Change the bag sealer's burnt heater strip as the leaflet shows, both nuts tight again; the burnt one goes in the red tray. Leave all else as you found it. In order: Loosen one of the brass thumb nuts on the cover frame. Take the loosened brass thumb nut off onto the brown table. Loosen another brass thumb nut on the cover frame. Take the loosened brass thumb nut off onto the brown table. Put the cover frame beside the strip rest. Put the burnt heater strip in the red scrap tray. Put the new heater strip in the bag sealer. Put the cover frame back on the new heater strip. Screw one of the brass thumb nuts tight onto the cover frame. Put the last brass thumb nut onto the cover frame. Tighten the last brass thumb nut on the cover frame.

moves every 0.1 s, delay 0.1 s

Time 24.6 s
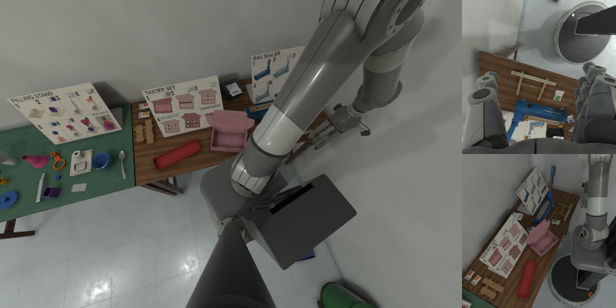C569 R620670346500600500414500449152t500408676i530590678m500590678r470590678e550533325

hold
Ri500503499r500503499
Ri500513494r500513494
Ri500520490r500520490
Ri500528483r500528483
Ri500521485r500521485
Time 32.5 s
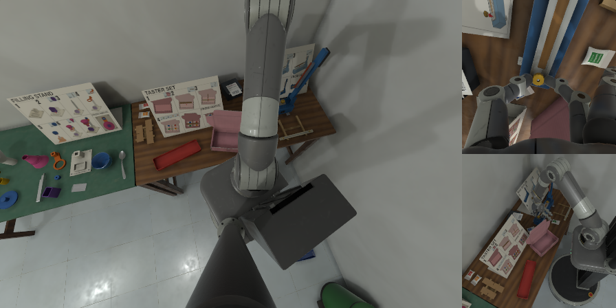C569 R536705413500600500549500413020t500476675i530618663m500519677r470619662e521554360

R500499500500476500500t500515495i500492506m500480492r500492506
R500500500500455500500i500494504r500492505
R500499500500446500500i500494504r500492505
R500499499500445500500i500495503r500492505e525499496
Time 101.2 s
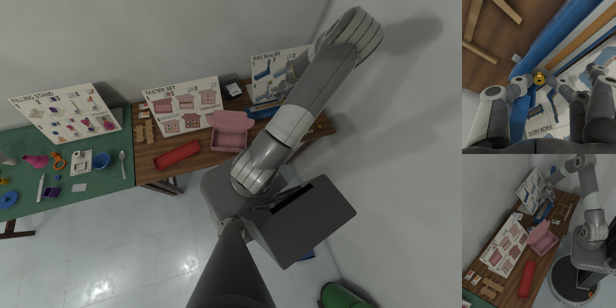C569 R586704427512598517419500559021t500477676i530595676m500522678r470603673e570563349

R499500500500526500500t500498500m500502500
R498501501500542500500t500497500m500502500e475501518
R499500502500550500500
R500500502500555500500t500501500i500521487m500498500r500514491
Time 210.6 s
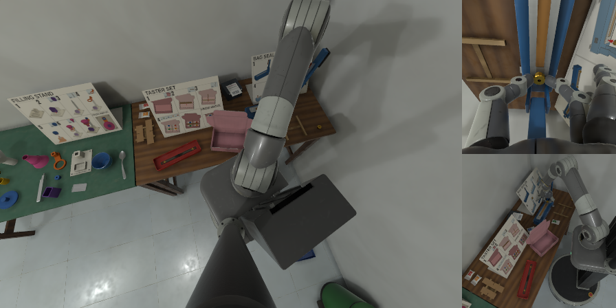C569 R586705427520598501494500600020t500478675i530603672m500521677r470609670e542566365

R501499501500549499500t500506498i500497502m500489496r500497502
R501499501500526499500t500502499i500503498m500497499r500501499
R501500500500499500500t500499500i500505497m500501500r500503498
R501500498500471500500t500498500m500503500
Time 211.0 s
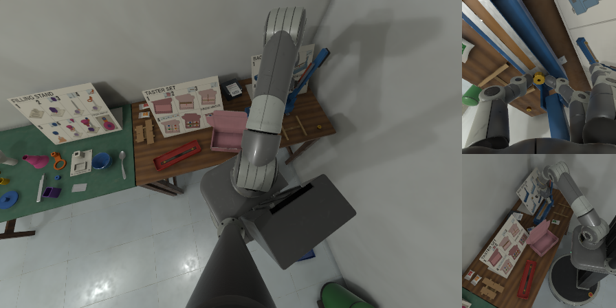C569 R586705427520598493535500594022t500476675i530603673m500522677r470607670e537570369

R500500498500452500500
R499500498500445500500i500501499
R499499498500444500500i500521485r500517487
R500499498500446501500t500503499i500518487m500493498r500514489
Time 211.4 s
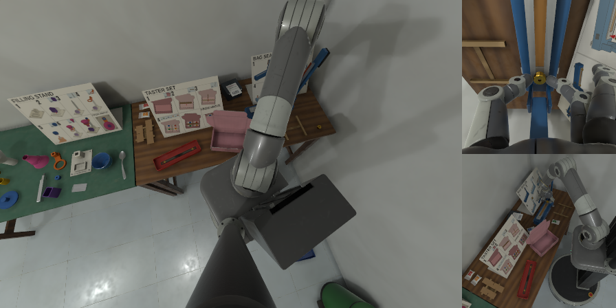C569 R586705427520598509457501590026t500475675i530609669m500524678r470612667e547563362

R501500498500453501500t500508498i500506496m500486496r500504497
R501500499500472500500t500510497i500493505m500483494r500495504
R500500499500494500500r500494505
R499500500500521501500t500508498i500492505m500484495r500496503
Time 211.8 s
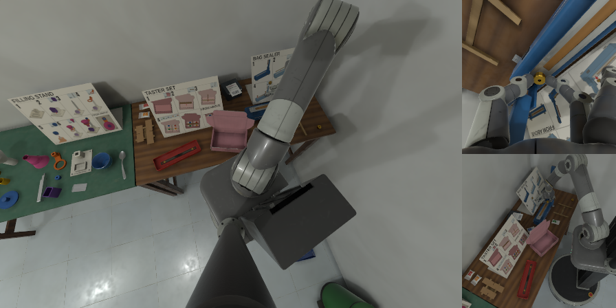C569 R586705427514598516422501563020t500478675i530614666m500521677r470613667e556561356

R499500501500542501500i500492505r500496503
R499500501500552500500i500492505e466509520
R500500501500555499500i500492505r500497502
R501500502500555499500t500509497i500492505
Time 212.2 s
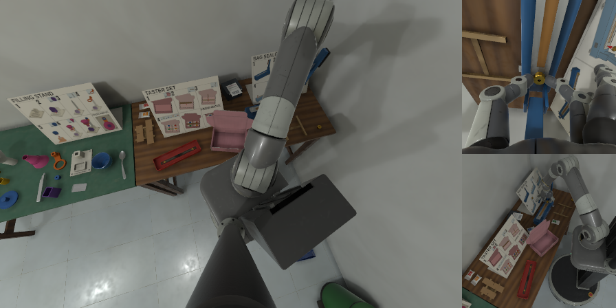C569 R586704427520598503486500599020t500478675i530605671m500521677r470609669e543565364

R501500502500554499500t500507497i500494503m500486495
R501500501500536499500t500503499i500500499m500494498r500501500
R501500500500511500500t500499500i500505497m500501500
R501500499500482500500t500499500m500502500r500501499
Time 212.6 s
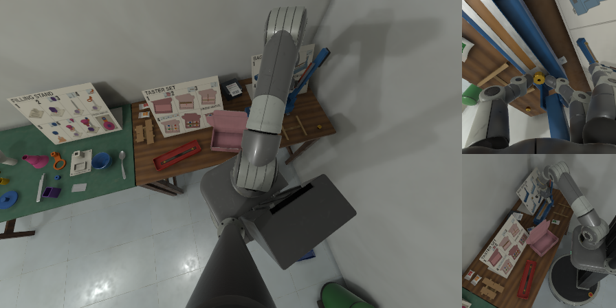C569 R586704427519598492539500592022t500477675i530601673m500522677r470609670e537570369

R500500498500457500500t500498500m500502500
R500500498500446500500
R500500498500444500500t500501501i500520485m500501501r500513490
R500500498500446500500t500502500i500519487m500495499r500519486
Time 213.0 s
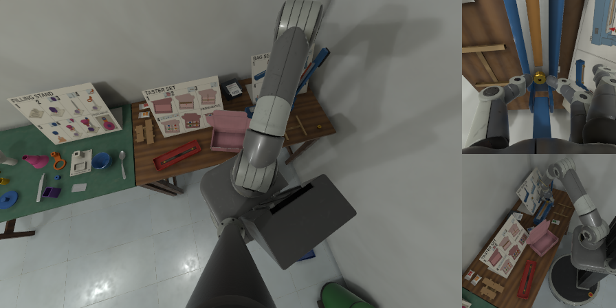C569 R586705427520598507465501594026t500475675i530609669m500525678r470607671e546563362

R500500498500449501500t500507498i500509494m500488496r500514490
R500499499500463501500t500510496i500493505m500482493r500503497
R501499499500485500500i500492506m500484494r500494504
R500499500500511500500t500509497i500492506m500483494r500492506
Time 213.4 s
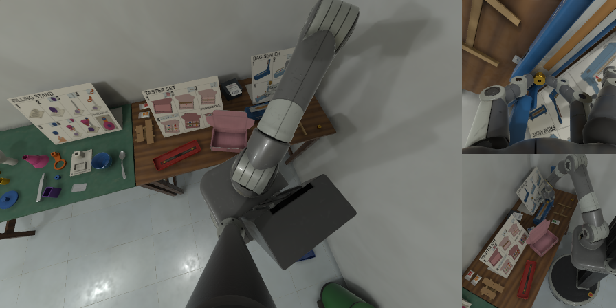C569 R586705427514598516421501562020t500478675i530614665m500522677r470616664e557561356

R499499501500535500500i500492505r500492505
R499499501501549500500i500492505r500492505
R500499502501554500500i500492505r500492505
R500499502500556500500i500492505r500492505e472516520
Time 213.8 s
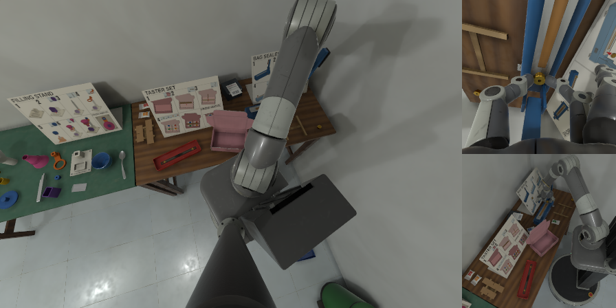C569 R586705427520598505477499597020t500478675i530606671m500521677r470606670e544564363

R501499502499556499500i500492505m500484495r500492505
R501499502500544499500
R501499501500521499500
hold
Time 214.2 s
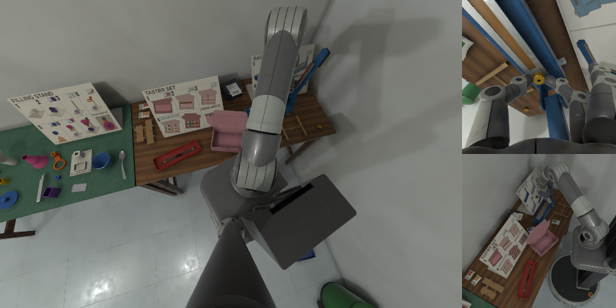C569 R586705427519598492539500592020t500477675i530598675m500521677r470599675e537571369

Rt500509497m500487495
R501499499500499500500t500508497m500488495r500500499
Rt500505499m500493498
Rt500501500m500499500r500501500
R501499499500488500500t500499500m500501500r500501500
R501500498500465500500t500497500m500502500
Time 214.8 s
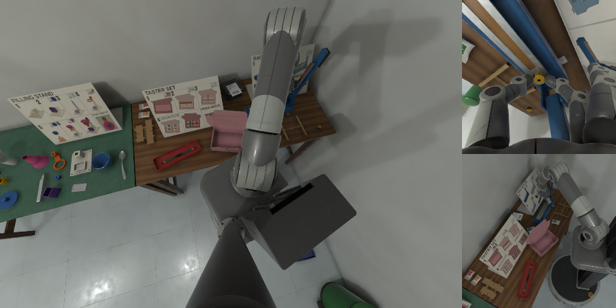C569 R586704427520598492537500593022t500476676i530598676m500522678r470599675e537570369

R500500498500448500500
R499500497500443501500m500501500
R499500498500444501500t500502500i500526482m500497499r500526482
R501500498500446500500t500506498i500522485m500490497r500522486
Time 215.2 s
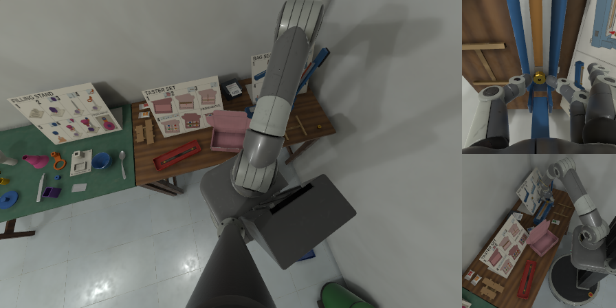C569 R586704427519598508461500592027t500474676i530599675m500524678r470600675e548562361

R501500498500454500500t500511497i500510493m500484495r500508494
R500500499500475501500t500510497i500493505m500483494r500496503
R500500499500501501500t500510497i500492506m500483494r500492506
R499500500500527500500i500492505m500483494r500492505
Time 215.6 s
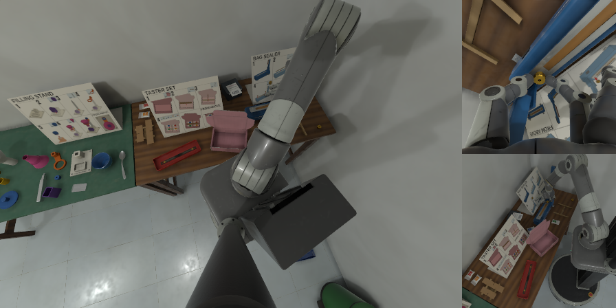C569 R586705427513598516419501559020t500478675i530614665m500521677r470615665e558561355

R498500500500546500500i500492505r500492505
R499500501500554500500t500508497i500492505r500493504
R500500501500557500500i500492505m500484495r500492504
R500500502500557499500i500494503m500485495r500493504e474518519
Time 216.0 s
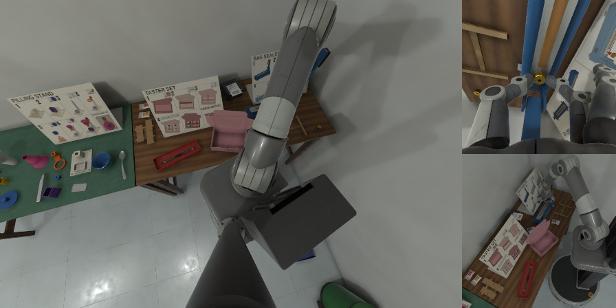C569 R586705427520598505478500597020t500478675i530603673m500521677r470605671e542565365

R500499502500552499500t500505498i500498501m500489496r500496502
R501499501500532499500t500502500i500502499m500496499r500502499
R501500500500506500500t500499500i500504498m500501500r500505497
R500500499500476500500t500499500m500503500
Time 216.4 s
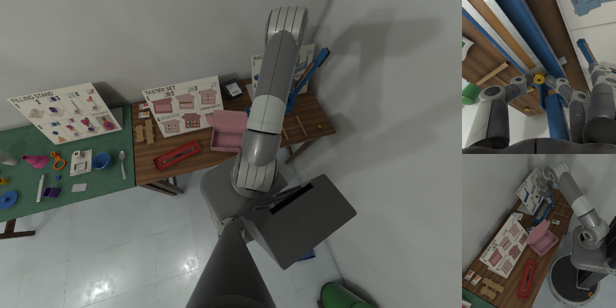C569 R586704427519598492538500592021t500477675i530600674m500521678r470601674e538570369

R500500498500453500500t500498500m500503500
R500500498500444500500
R500500498500443500500i500522484r500520485
R500500498500445500500t500504499i500520486m500493498r500518487
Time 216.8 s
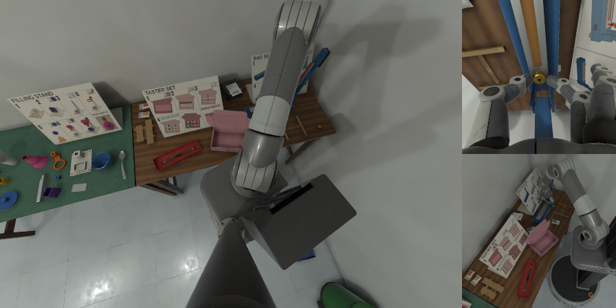C569 R586705427520598506469500595026t500475676i530603673m500525678r470605671e547563362

R500499498500449501500t500509498i500509494m500486496r500508495
R501499499500467501500t500511496i500493505m500482494r500494504
Ri500492506r500492506
R499500500500517500500t500509497i500492506m500483494r500492506
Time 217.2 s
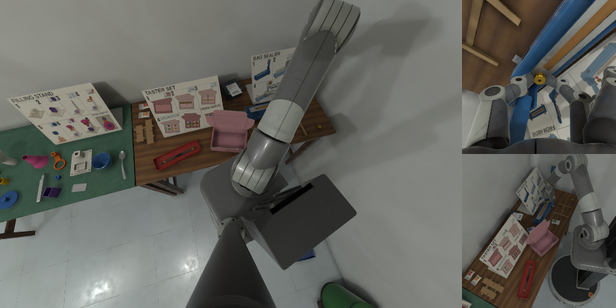C569 R586704427513598516420501560021t500478675i530617664m500522677r470617663e557561355

R499500501500540500500i500492505r500492505
R499500501500552500500i500492505r500492505
R500500502500556499500i500493504r500492505
R500500502500557499500i500493504r500492505
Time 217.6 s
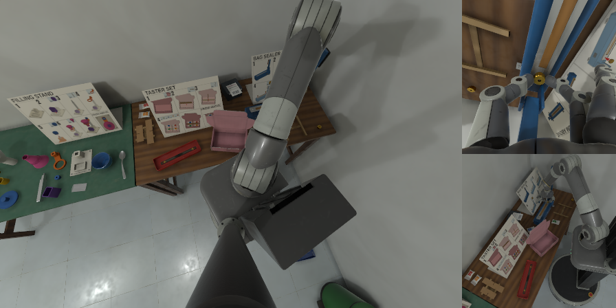C569 R586705427519598506469500595020t500478675i530605671m500521677r470606670e543564364

R501499502500557499500r500492504
R501499501500541500500t500504499i500499500m500492498r500499500
R501500500500516500500t500500499i500504498m500501500r500505497
R501500499500487500500t500499500m500502500
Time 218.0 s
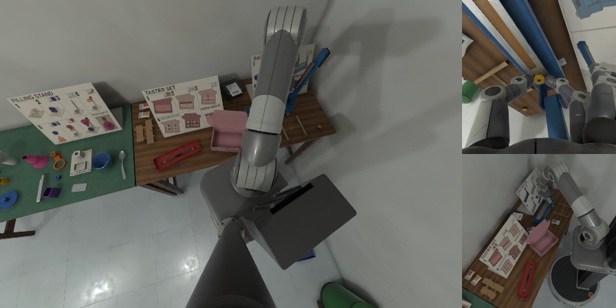C569 R586705427519598492538500592021t500477675i530601674m500521677r470600674e536570369

R501500498500461500500t500498500m500503500
R500500498500447500500
R499500498500443500500t500499501i500506496m500500501r500509495
R500500498500444500500t500501500i500519485m500497500r500520486
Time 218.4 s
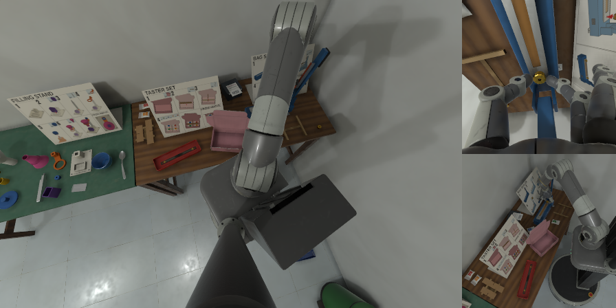C569 R586705427520598504478501598026t500476675i530605672m500524678r470605671e545563363

R501500498500447500500t500505498i500514490m500490497r500513491
R501499499501458501500t500511496i500501499m500484494r500499500
R500499498500480501500t500511497i500492506m500483494r500493505
R500500499500506500500t500510497r500492506
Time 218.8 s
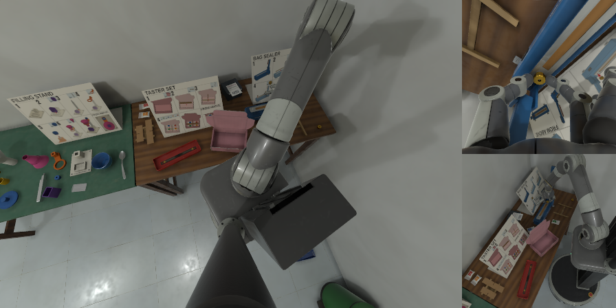C569 R586705427513598517420500560021t500478675i530616664m500522677r470616664e557561355

R499500500500532500500t500507498i500492505m500486495r500492505
R498500501500548500500t500509497i500492505m500484494r500492505e467506520
R499500502500555500500i500492505r500492505
R500499502500557500500i500492505r500492505
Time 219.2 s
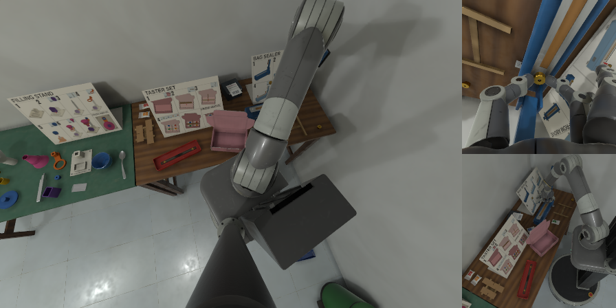C569 R586705427519598508461500592020t500478675i530606670m500522677r470607670e545564363

R500499502500557499500i500492504r500492505
R501499502500549499500
R501499501500527500500i500496502
Ri500496501r500499500
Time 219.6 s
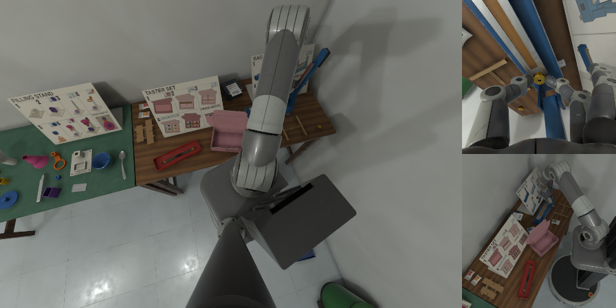C569 R586705427519598492537500593020t500478675i530598675m500521677r470599675e537570369

R501499500500500499500
hold
R501500500500499500500t500509497m500485495r500498501
Rt500506498m500490497r500498501
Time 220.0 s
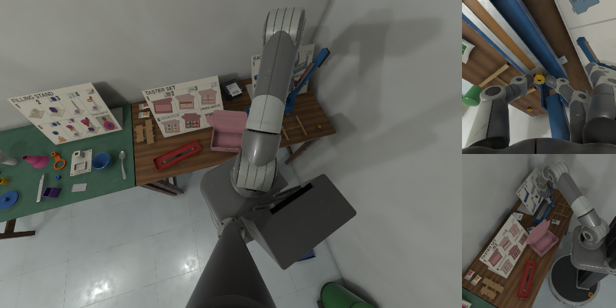C569 R586705427520598492539500592020t500478675i530594676m500521677r470598675e537571369

Rt500501499m500498499r500499500
R501499500500492500500t500499500m500501500r500501499
R501500499500470500500t500498500m500502500
R500500498500451500500m500502500
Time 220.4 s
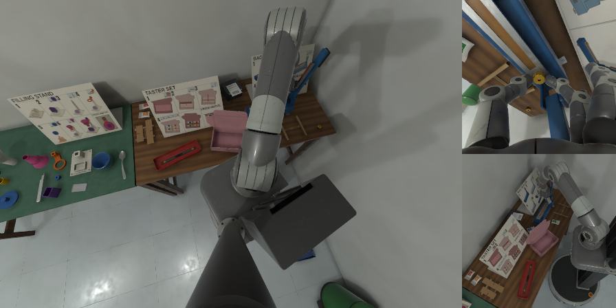C569 R586705427520598494528500596023t500476675i530594676m500522677r470597675e539568368

R499500498500444500500t500499500
R499500498500443501500i500531481r500527482
R500500498500446501500t500504499i500528483m500493498r500525484
R501499498500452500500t500509498i500514492m500486496r500512493
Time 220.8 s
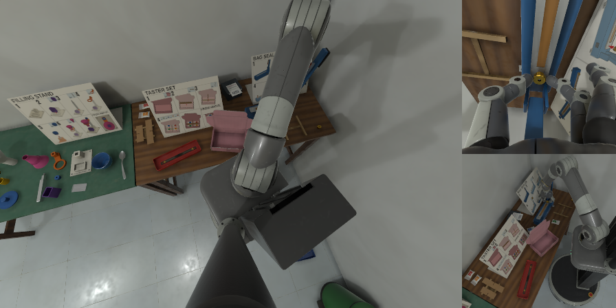C569 R586705427518598511446501584026t500475675i530611668m500524677r470611667e552562359

R501499499501471500500t500511496i500494504m500483494r500492505
R500500499501494501500t500509497i500492506r500492506
R499500500500522501500t500509497i500492506m500483494r500492505
R499500500500544500500i500492505r500492505
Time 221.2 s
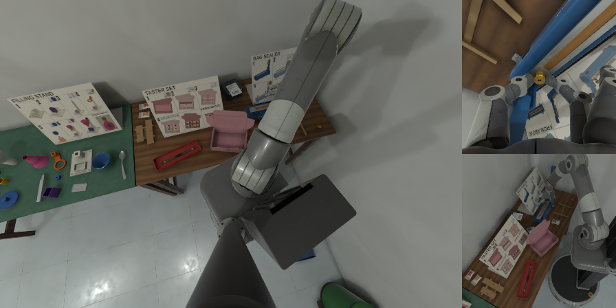C569 R586705427514598516424500564020t500478675i530612667m500522677r470612667e554561357

R499500501500553500500i500492505r500492505
R499500502500556500500r500492505
R500499502499557500500i500494503r500492505
R501499502499555499500t500508497m500486495r500494503
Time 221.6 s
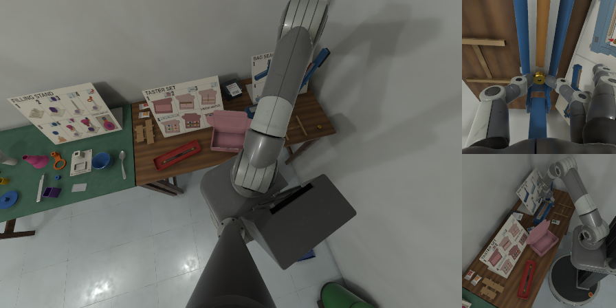C569 R586705427520598501496500600020t500478675i530604672m500521677r470602673e539567367

R501500501500536499500t500503499i500499500m500494498r500500499
Rt500499500i500504498m500501500r500505497
R501500499500482500500t500499500m500502500
R500500499500456500500t500499500m500502500
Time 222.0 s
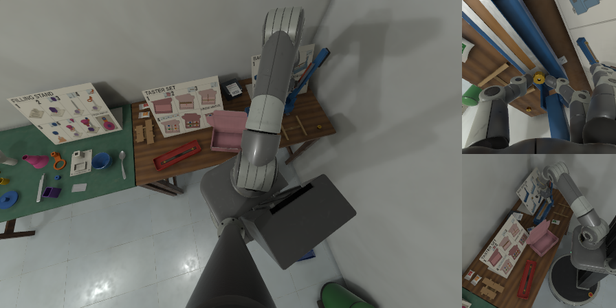C569 R586705427520598493534500594023t500476675i530603672m500522677r470602673e537570369

R500500498500445500500
R500500497500443500500t500499501i500517488m500499501r500521485
R500500498500445500500t500502500i500519486m500497500r500520486
R500500498500448501500t500506498i500509493m500490497r500510493
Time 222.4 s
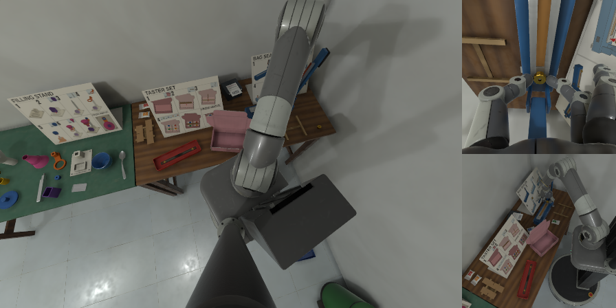C569 R586705427519598509453501588025t500475676i530614666m500524678r470615665e549562360

R500499499500462501500t500510496i500498501m500484494r500495504
R501499498500484501500t500510496i500493505m500482493
R499500500500511500500t500510497i500496503r500492506
R499500500500536500500i500498501r500492506e474502515
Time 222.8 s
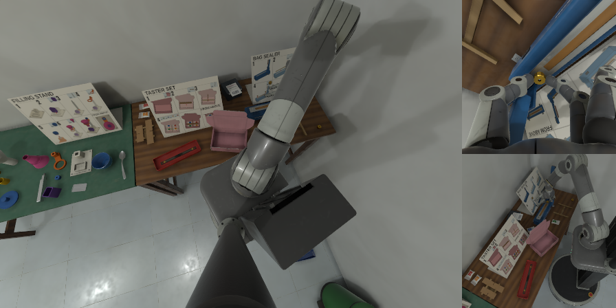C569 R586705427513598517419500559021t500478675i530612668m500522677r470616664e557561356

R499499501500550500500i500499500r500492505
R499500502500556500500m500484495r500494504
R500499502500558499500i500503498
R500499502500557499500r500496502
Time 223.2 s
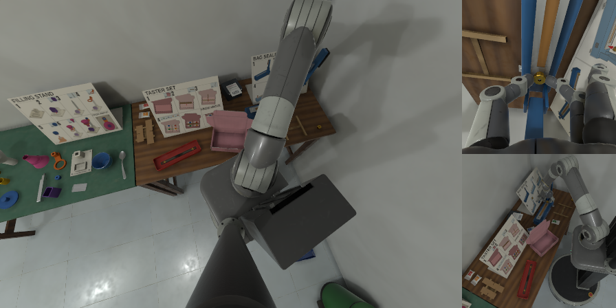C569 R586705427520598503487500599020t500478675i530603673m500522677r470607671e540566366

R501500502500545499500t500505498i500503498m500491497r500498501
R501500501500521500500t500501500i500499500m500499500r500501499
R501499500500494500500t500499500m500502500
R501500498500466500500t500499500m500503500
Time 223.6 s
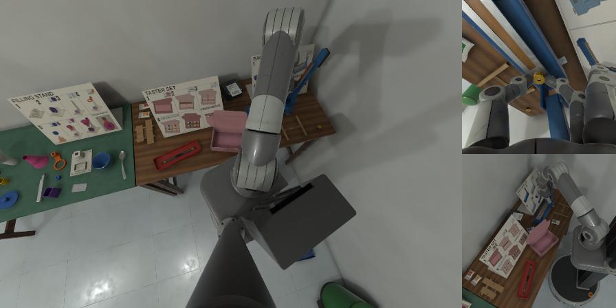C569 R586705427519598492537500593022t500477675i530600675m500522678r470605672e537570369

R500500498500448500500i500505497
R499500498500443500500
R500500498500444500500i500527480m500499500r500518486
R500500498500446501500t500505499i500524483m500492498r500515489
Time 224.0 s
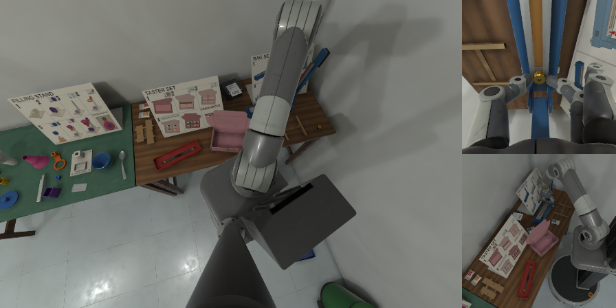C569 R586705427520598508461501592025t500476675i530600675m500525678r470607670e547563361

R501499499500455501500t500499500i500521484m500499500r500515489
R501499499501476500500t500503499i500510492m500494498r500504497
R500500500501500500500t500507498i500500499m500489496r500494505
R499501500500526501500t500510497i500494505m500484494
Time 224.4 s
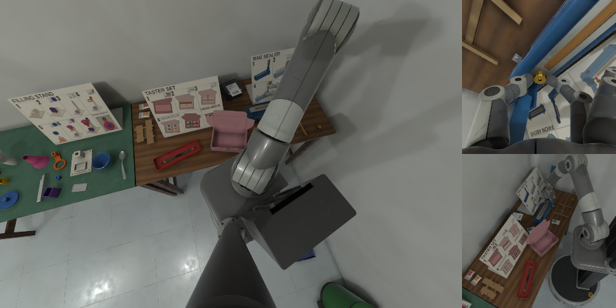C569 R586705427513598517420501560022t500477675i530622660m500523677r470623659e556561356

R499501500500546501500i500492506r500492506
R499500501500554500500t500510497i500492506m500485495r500492506
R499500502499556499500t500509497i500492506m500484495r500492505
R500500502499557499500i500492505r500492505e473520520
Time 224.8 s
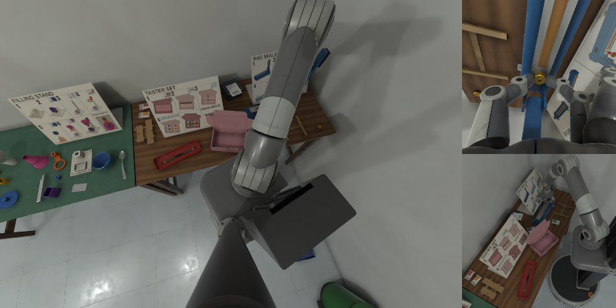C569 R586705427520598505478500598020t500479675i530613666m500522677r470612667e541565365

R501500502500553499500i500492505r500492505
R501500502500532500500i500495503r500492505
R501500501500510500500i500494503m500485495r500492505
hold
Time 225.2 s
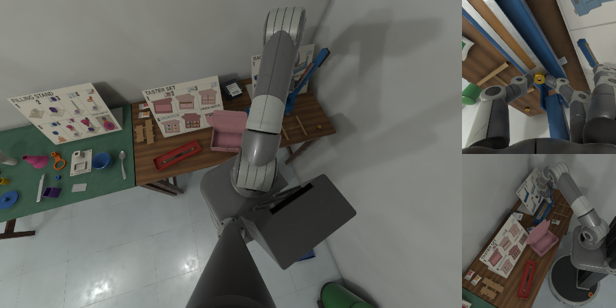C569 R586705427519598491540500592019t500478675i530605672m500521677r470602673e537571370

hold
Rt500507498i500498501m500490497r500499500
R501500500500495500500t500502499i500501500m500496499r500501499
R500500499500476500500t500499500i500502499m500501500
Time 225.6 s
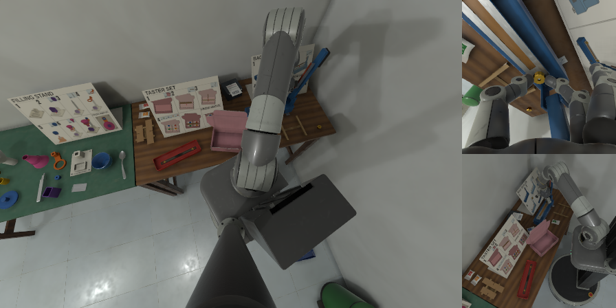C569 R586705427519598492538500592020t500478675i530600674m500521677r470598675e537571370

R500500498500457500500t500498500m500502500
R500500498500448500500t500498500m500502500
R500500498500447500500t500501500i500523484m500498500r500525483
R500500498500447501500t500506499i500518487m500491498r500521486
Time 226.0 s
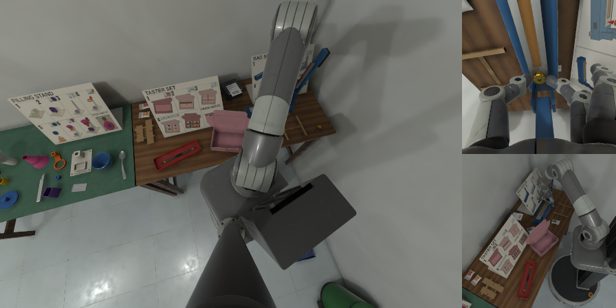C569 R586705427521598505473501596025t500476675i530603673m500524678r470601674e545563363

R500500498500451501500t500510497i500506496m500484495r500508495
R501500499501470500500t500511496i500492506m500483494r500495504
R500500500501494500500i500492506m500483494r500492506
R499500500500523501500i500492505r500493505
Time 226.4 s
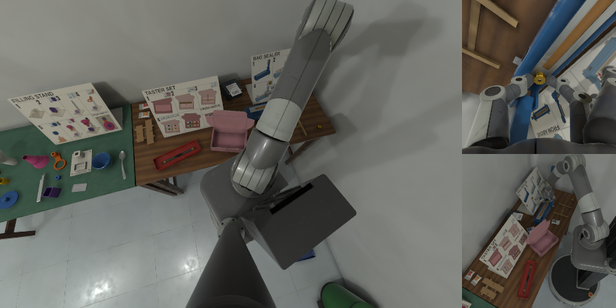C569 R586705427515598516425501566020t500478675i530613666m500522677r470615666e554561357

R499500501500545501500i500492505
R499500502500552500500t500509497i500492505m500484494r500495503
R500499502500553499500i500492505r500495503
R501500502500554499500
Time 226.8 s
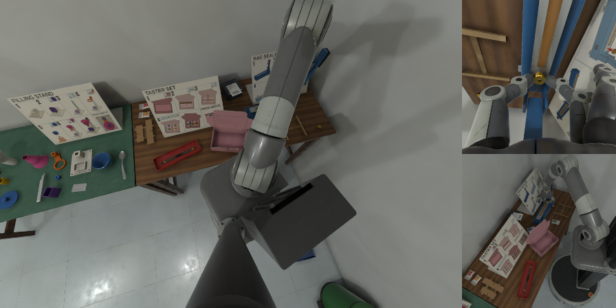C569 R586705427520598504482500598020t500478675i530603672m500521677r470607670e541566365

R501500502499549499500t500507498i500497501m500489496r500497502
R501499501500529500500t500502499i500502499m500496499r500501500
R501499500500505500500t500499500i500504498m500501500r500502499
R500500499500478500500t500498500m500503500
